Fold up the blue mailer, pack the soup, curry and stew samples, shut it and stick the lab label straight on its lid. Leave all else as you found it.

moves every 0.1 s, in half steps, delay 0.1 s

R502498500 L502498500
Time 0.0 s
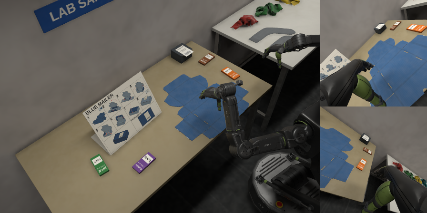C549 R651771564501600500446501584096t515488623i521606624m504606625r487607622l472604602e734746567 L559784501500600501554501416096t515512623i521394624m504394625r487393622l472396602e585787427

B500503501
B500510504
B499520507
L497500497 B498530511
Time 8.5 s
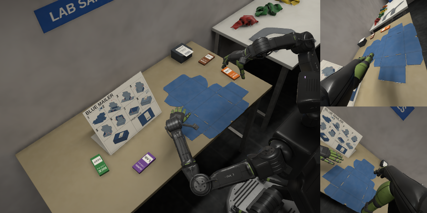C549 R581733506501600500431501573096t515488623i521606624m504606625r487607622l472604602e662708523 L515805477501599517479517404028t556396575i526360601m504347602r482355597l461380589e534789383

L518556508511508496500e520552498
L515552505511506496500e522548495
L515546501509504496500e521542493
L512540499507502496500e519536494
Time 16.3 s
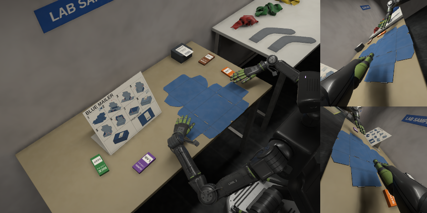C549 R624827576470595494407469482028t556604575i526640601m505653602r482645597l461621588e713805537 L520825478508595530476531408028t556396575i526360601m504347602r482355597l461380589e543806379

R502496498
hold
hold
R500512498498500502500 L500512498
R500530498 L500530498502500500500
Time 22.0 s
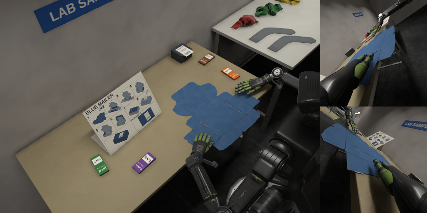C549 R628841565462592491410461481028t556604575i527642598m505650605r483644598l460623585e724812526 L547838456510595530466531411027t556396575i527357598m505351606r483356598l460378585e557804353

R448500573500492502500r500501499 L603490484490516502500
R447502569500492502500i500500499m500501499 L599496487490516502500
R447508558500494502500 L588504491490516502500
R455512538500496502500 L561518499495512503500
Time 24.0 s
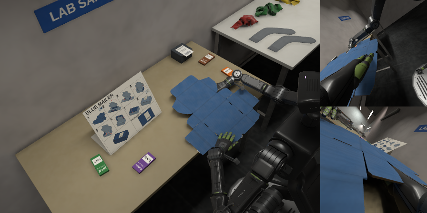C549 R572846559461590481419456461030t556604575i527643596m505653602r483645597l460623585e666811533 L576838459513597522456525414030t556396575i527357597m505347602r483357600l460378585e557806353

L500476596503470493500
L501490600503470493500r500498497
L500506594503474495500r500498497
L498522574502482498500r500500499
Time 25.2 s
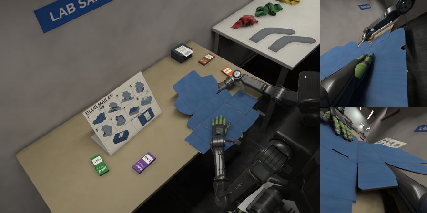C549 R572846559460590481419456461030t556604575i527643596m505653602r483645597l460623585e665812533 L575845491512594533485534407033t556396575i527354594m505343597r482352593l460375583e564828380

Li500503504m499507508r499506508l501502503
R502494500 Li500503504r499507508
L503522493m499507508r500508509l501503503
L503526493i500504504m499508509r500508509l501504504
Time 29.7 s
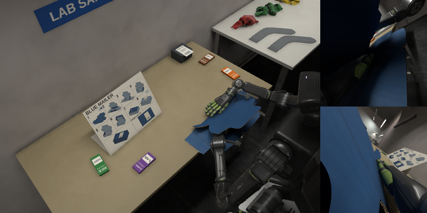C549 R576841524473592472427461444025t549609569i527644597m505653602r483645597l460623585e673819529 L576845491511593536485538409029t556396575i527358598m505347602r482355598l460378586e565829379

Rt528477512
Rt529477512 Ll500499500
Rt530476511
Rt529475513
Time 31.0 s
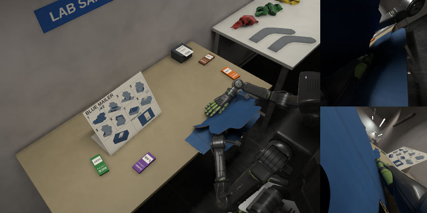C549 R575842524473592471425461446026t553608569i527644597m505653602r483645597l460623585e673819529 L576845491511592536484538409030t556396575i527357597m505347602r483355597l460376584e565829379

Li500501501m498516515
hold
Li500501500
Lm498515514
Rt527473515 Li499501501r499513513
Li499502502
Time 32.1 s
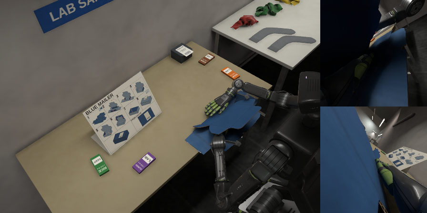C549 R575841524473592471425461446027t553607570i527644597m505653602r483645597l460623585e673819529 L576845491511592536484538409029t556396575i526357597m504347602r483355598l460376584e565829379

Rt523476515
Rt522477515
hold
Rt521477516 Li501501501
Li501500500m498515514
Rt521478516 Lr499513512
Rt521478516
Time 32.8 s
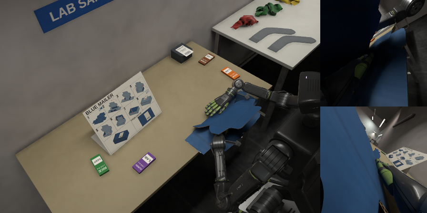C549 R576841524473592471426461446027t552607570i527644597m505653602r483645597l460623585e673819529 L576845491511592536484538409030t556396575i527357597m504347602r482355598l460376584e565829379

hold
hold
Li500501500
Rt522478514
hold
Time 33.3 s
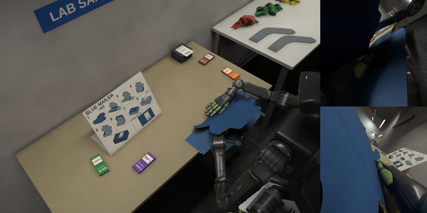C549 R576841523472591471426460445027t551607571i527644597m505653602r483645597l460623585e673819529 L576845491511593536484538409030t556396575i527357597m504346602r482355597l460376584e565829379

Rt522479514 Li500502502m498516515
Rt522478515
Rt521477516
hold
Li500502502
Rt522477516
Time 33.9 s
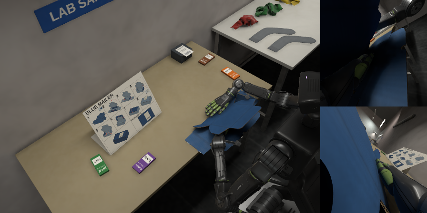C549 R576841524472592471426460445026t551608570i527644597m505653602r483645597l460623585e673820529 L576845491511592536484538409029t556396575i527358597m504347602r482355598l460376584e565829379

Lr500513512
hold
Li500501502
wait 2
Li500500501
Rt522477516
hold
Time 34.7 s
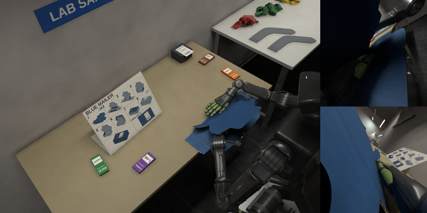C549 R576841524472592471426460445026t551607570i527644597m505653602r483645597l460623585e673820529 L576845491511592536484538409030t556396575i527356597m504346602r482355597l460376584e565829379

Rt523477515 Li500500499
Li500500501
Rt523477515 Li500501501
Li500500499
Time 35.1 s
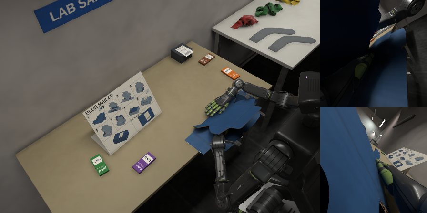C549 R576841523472592471426460445026t551607571i527644597m505653602r483645597l460623585e673820529 L576845491511592536484538409030t556396575i527356597m504346602r482355597l460376584e565829379

Li500499499
Li499500500
Li500501501r500513512
hold
Li501500500
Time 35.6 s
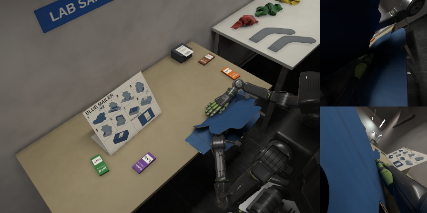C549 R576841523472592471426460445026t551607571i527644597m505653602r483645597l460623585e673820529 L576845491511593536484538409030t556396575i527356597m504346602r482355597l460376584e565829379

Lm498517515
Li500501500
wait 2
Li500499500
Li500500501
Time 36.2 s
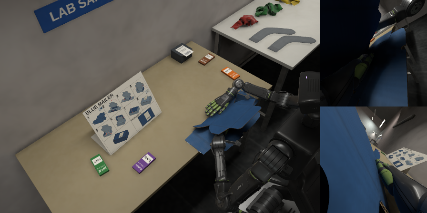C549 R576841523472592471426460445026t551607571i527644597m505653602r483645597l460623585e673820529 L576845491511593536484538409030t556396575i527357596m504347602r482355597l460376584e565829379

hold
hold
Rt524476515
hold
hold
hold
hold
Li499500500
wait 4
Lr500512512
hold
hold
Li501500500
hold
hold
Lr500513512
hold
hold
hold
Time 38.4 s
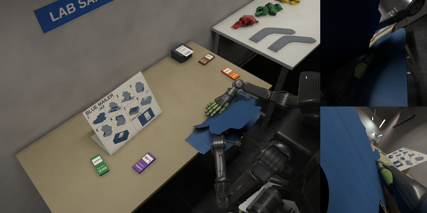C549 R576841523472591471426460446027t551607571i527644597m505653602r483645597l460623585e673820529 L576845491511593536484538409030t556396575i527356596m504347602r482355597l460376584e565829379

hold
Rt525476515
R512550491
R511546494t524476515
R507534496t525475514
R502520502
R497506507t524475513
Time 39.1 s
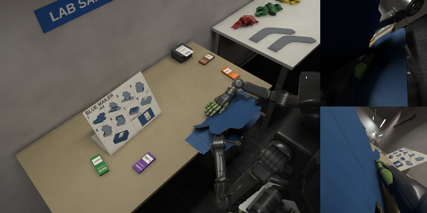C549 R575839524473592472426462444030t553603576i527644597m505653602r483645597l460623585e672818529 L576845491511593536484538409030t556396575i527356596m504346602r482355597l460376584e565829379

R495496513516494501500t521479510 Lm498517516
R489488533513496503500t521482506
R485480552509496504500t520484503
R485482563505498505500t511491501 Li499501501
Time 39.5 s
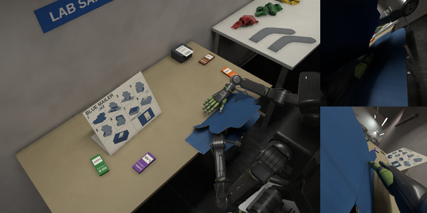C549 R572835529473593475427464443044t568590584i527644597m505653602r483645597l460623585e668815531 L576845491511593536484538409030t556396575i527356596m505346601r483355597l460376584e565829379

R490488566
R496496556504500501500t499501499
R504502546506500499500t498502499
R514504548505500495500t493508496
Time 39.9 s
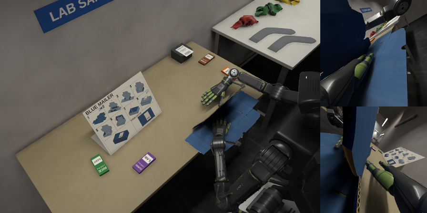C549 R571833543472593477427464441048t574586583i527644597m505653602r483645597l460623585e663808535 L576845491511592536484538409030t556396575i527356597m504346602r482355597l460376584e565829379

R526500554507500492500t491510495
R543498564510498490500t487513493
R561496573513498485500t488511495
R570496577515498484500t493507497
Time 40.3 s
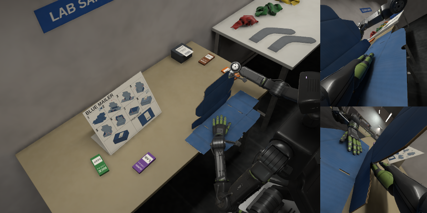C549 R581833557481597484425475439034t561600576i527644597m505653602r483645597l460623585e665802539 L576845491511592536484538409030t556396575i527356597m504346602r482355597l460376584e565829379

R570494577515498484500t495504499 Li500500501
R568494577513498483500t497502499
R567496574513498483500
R554496560511498485500t497501499 Li500500499m498518515
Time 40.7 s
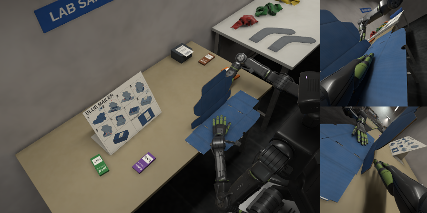C549 R595832572491599493424488436030t557603575i527644597m505653602r483645597l460623585e668796543 L576845491511592536484538409030t556396575i527356597m504346602r482355597l460376584e565829379

R538496543508498490500t498501500 Li501500500
R519498522505500495500t501500500 Li500500499
Rt501500500 Li500500499
Li500500499m498518516
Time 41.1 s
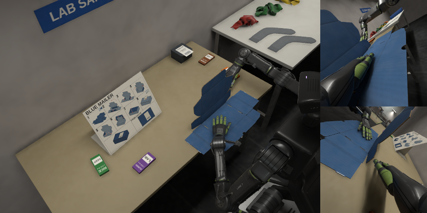C549 R602831580497600498424496435030t556604574i527644597m505653602r483645597l460623585e669791546 L576845491511592536484538409029t556396575i527357598m504347602r482355598l460376584e565829379

Rt501500500 Li500499498m498518516
Rt499500500
Li500499497
R498502500t497501500 Li500499497
R497504503t501500500 Li500499497r499512512
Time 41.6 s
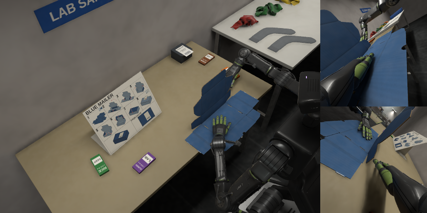C549 R602832580497600498424496435030t555604574i527644597m505653602r483645597l460623585e669791546 L576845491511592536484538409029t556396575i527357598m504347602r482355598l460376584e565829379

Rt500500501 Li500499496
R498500500t502499500 Li501498495
Li501498495m498518516
Rt500500499 Li500500501r499512511
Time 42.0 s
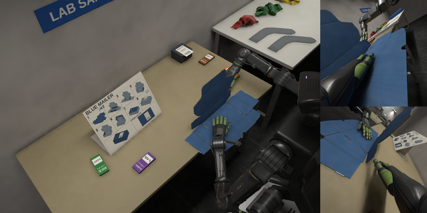C549 R602832580497600498424496435030t556604574i527644597m505653602r483645597l460623585e668791546 L576845491511592536484538409030t556396575i527355593m504347602r482355598l460376584e565829379

R498502500497502503500t499500500 Li499502504m498518516
R498506498493504508500
R494512493488506513500 Li500501501
R492516490485510517500
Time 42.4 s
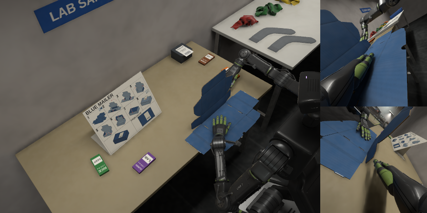C549 R601833579491599493423489437030t555604574i527644597m505653602r483645597l460623585e669793545 L576845491511592536484538409030t556396575i527357596m504347602r482355597l460376584e565829379

R481514479486510519500 Li500500501r500512512
R466508466489506515500e508526490 Li500500501
R456504456492502510500e497522488
R451504453494500510500e491524488 Li500499499
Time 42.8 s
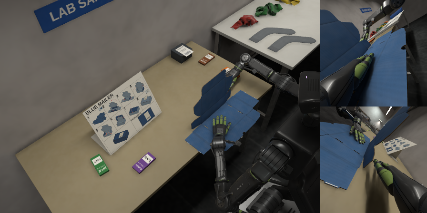C549 R596835573481597486422476443030t555604574i527644597m505653602r483645597l460623585e671798543 L576845491511592536484538409030t556396575i527356597m504347602r482355597l460376584e565828379

R451504453492500510500 Li500501500
R451502453491500508500 Li500500499
R451502453493500508500 Li500499499m498518517
R451502453494500510500 Li500500501
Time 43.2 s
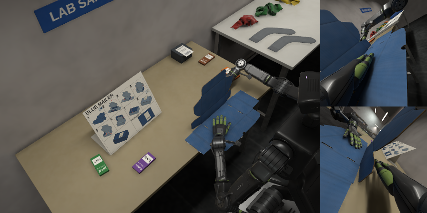C549 R584836562474595480424468444030t555604574i527644597m505653602r483645597l460623585e669803540 L576845491511592536484538409030t556396575i527356596m504347602r482355597l460376584e565829379

R451502453494500510500 Li500501501
R453500451493500508500 Li500501500m498517516r500512511
R460496447495498505500 Li500501500
R467494444 Li500499499r500512511
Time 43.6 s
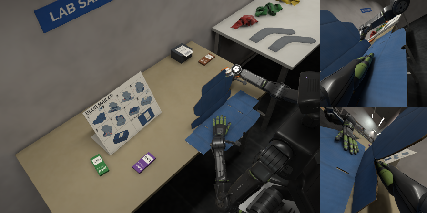C549 R573836549468592476426460445030t555604574i527644597m505653602r483645597l460623585e663808535 L576845491511592537484538409030t556396575i527357598m504346602r482355597l460376584e565829379

R475490440500498502500 Lm498516515
R483490438502496500500 Li500499498
R497496437502494498500
R511502438503494495500e523518495 Lm498516515
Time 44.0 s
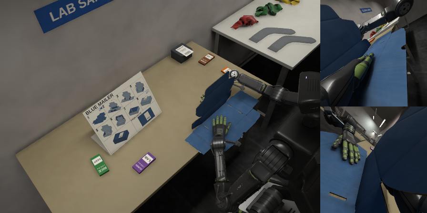C549 R569834537469592476427461443030t554604574i527644597m505653602r483645597l460623585e663811533 L576845491511592536484538409030t556396575i527356597m504346602r482355597l460376584e565829379

R523514444505496495500t501500500
R527526455503498495500t501500500 Li500500499r499512512
R524532468503498495500t501500500 Li500499498
R516532480t502500500 Lm498515514
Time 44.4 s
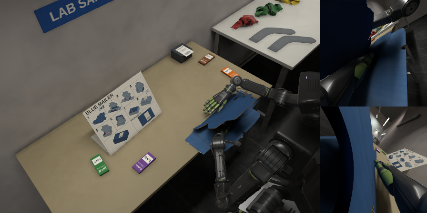C549 R574838526473594478427465441029t552605574i527644597m505653602r483645597l460623585e669816531 L576845491511592536484538409030t556396575i527357598m504346602r482355597l460376584e565829379

R513534485t504499500 Li500499497
R514540487t508496502 Li500499497
R512542487t509495504i500497503 Li501498496m498516514
R510542488 Li501497495
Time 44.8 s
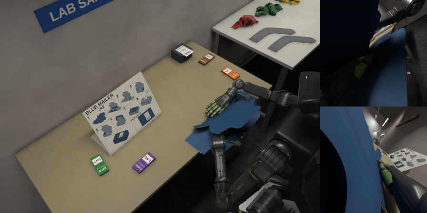C549 R576841523472593475427463443023t545610569i527643598m505653602r483645597l460623585e673819529 L576845491511592536484538409030t556396575i527357597m504346602r482355597l460376584e565829379

R512544487t513492507 Li501497494
Rt514491507i500501499 Li501497494m498517514
R508544490t516490508i500502498 Li501496494
Rt517489508 Li500498498m498517515
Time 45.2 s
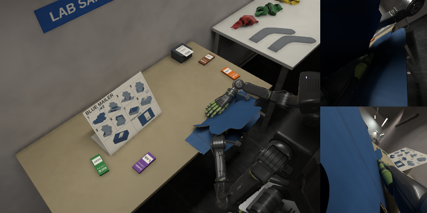C549 R576841523474593474427463443024t546609569i527643598m505653602r483645597l460623585e673819529 L576845491511592536484538409031t556396575i527355595m505347601r482355597l460376584e565829379

Rt518488509i500501498 Li500499499m498516515
R512544489t520487509i500500499
R514546487t521486510 Li500501501r500513512
R514550487t522484511 Lm498518516
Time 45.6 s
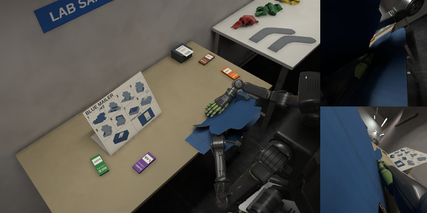C549 R576841523474593473426463444025t546609570i527643597m505653602r483645597l460623585e673819529 L576845491511592536484538409031t556396575i527354594m505346601r482355597l460376584e565829379

R514552487t523483511
R514556487t522483511 Li499502502m498518517
Rt525481511 L498534492
Rt528479511 Li500501501
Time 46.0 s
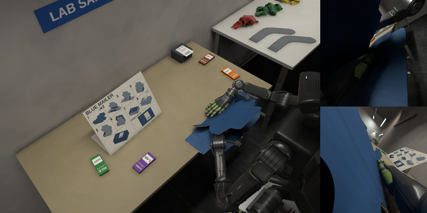C549 R576842523473592472426461445024t546609570i527643597m505653602r483645597l460623585e673820529 L576845491511592536484538409030t556396575i527356596m504346602r483355597l460376584e565829379

Rt526480512i500499501 Lr499513512
Rt526478513
Rt527477513i500501500
Rt528476514
Rt528475515 Li500501501
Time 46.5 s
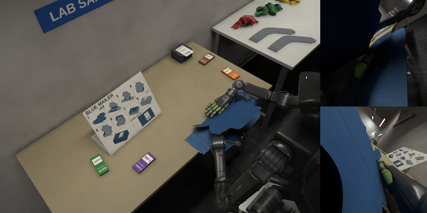C549 R576842523472592472425461446025t547609571i527644596m505653602r483645597l460623585e673820528 L576845491511592537484538409030t556396575i527356596m504346602r482355597l460376584e565829379

Rt528474515
Rt529474515i500499500
Rt530473514
Lm498519516
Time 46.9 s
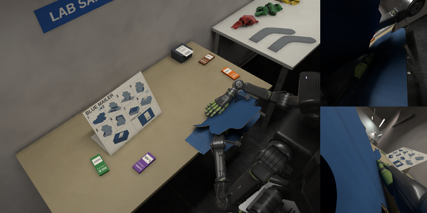C549 R576841523472592471426460446026t547608572i527643597m505653602r483645597l460623585e673820528 L576845491511592536484538409030t556396575i527356596m504346602r482355597l460376584e565829379

Rt531472514
hold
hold
Lr499513512
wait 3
Lm497518517
hold
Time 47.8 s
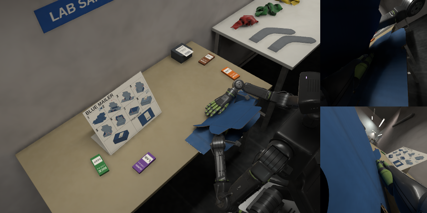C549 R576841523473592471425461446026t548607572i527643597m505653602r483645597l460623585e673820528 L576845491511592537484538409030t556396575i527357597m504347602r482355597l460376584e565829379

Li499500501
Lm497518516
Lm497519516
Li500501500
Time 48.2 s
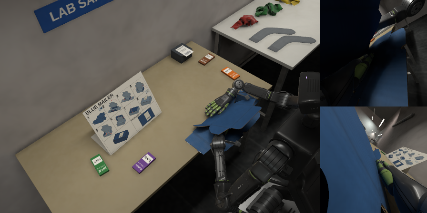C549 R576841523472592471425461446026t548607572i527643597m505653602r483645597l460623585e673820528 L576845491511592537484538409030t556396575i526356597m504346602r482355597l460376584e565829379

hold
hold
Li501499499m498518516r499512512
Li501499498
hold
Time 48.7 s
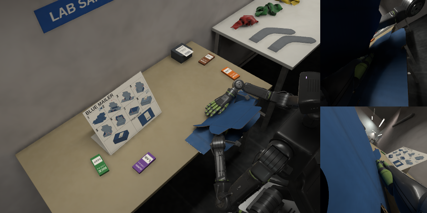C549 R576841523472592471425461446026t548607572i527643597m505653602r483645597l460623585e673820528 L576845491511592537484538409030t556396575i527357597m504347602r482355598l460376584e565829379

hold
Li501500499
Li501499497
Li501499497
Li501499497m497517515
Li501498496r499512511
Li501497495
Li501497494
Li501496493
hold
Li500498498
Li500500499
hold
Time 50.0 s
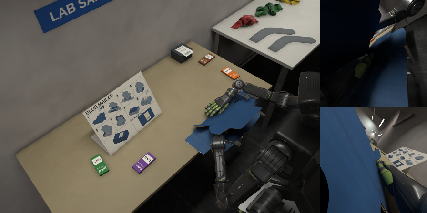C549 R576841523472592471425461446026t548607572i527643597m505653602r483645597l460623585e673820528 L576845491511592536484538409031t556396575i527354594m504346602r482355597l460376584e565829379

Li499502503m498518516
hold
hold
hold
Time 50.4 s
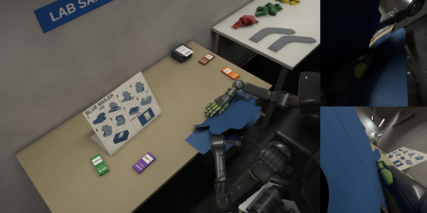C549 R576841523472592471425461446026t548607572i527643597m505653602r483645597l460623585e673820528 L576845491511592536484538409031t556396575i527355596m504346602r482355597l460376584e565829379

Li500503503
hold
Li500502502
Li500500499r500512512
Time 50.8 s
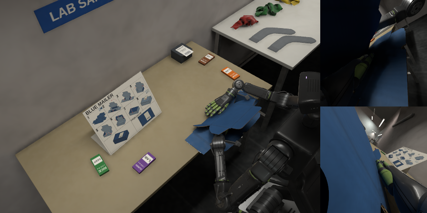C549 R576841523472592471425461446026t548607572i527643597m505653602r483645597l460623585e673820528 L576845491511592536484538409030t556396575i527357597m504347602r482355597l460376584e565829379

hold
hold
Li500501501r499513512
Li500500501
hold
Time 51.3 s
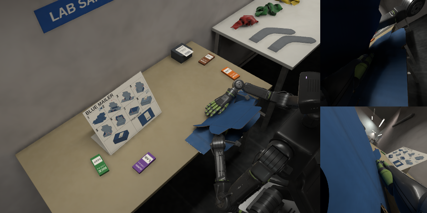C549 R576841523472592471425461446026t548607572i527643597m505653602r483645597l460623585e673820528 L576845491511592536484538409030t556396575i527356596m505346602r483355597l460376584e565829379

hold
Lm497518517
Li500500499
Li500501500
Lm497517515
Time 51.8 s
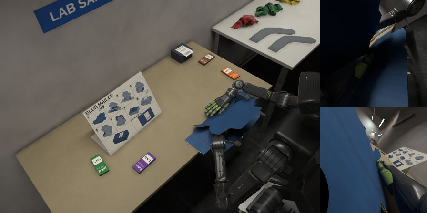C549 R576841523472592471425461446026t548607572i527643597m505653602r483645597l460623585e673820528 L576845491511592537484538409030t556396575i527356596m504346602r483355597l460376584e565829379

hold
hold
Li500499500m497519516
hold
Li500500501
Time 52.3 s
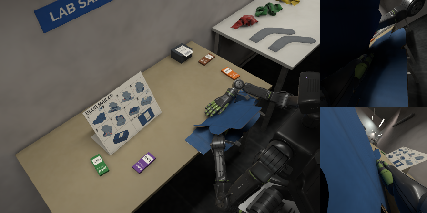C549 R576841523472592471425461446026t548607572i527643597m505653602r483645597l460623585e673820528 L576845491511592537484538409030t556396575i527356596m504347602r482355597l460376584e565829379

Li500501501
hold
hold
Lm497518516
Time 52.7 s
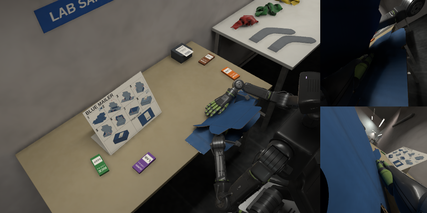C549 R576841523472592471425461446026t548607572i527643597m505653602r483645597l460623585e673820528 L576845491511592537484538409030t556396575i527356596m504347602r482355597l460376584e565829379

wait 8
Lm497518517
hold
hold
Lm497517516
